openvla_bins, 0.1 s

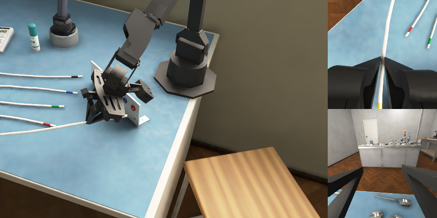R -874 -335 795, -19 71 -68, -97 -22 4, 66. L -182 27 798, -51 68 53, -35 -72 60, 6. Camera 1407, 10 -72 -68

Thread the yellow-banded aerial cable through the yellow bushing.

128 128 128 128 128 128 255 121 120 130 132 119 122 0
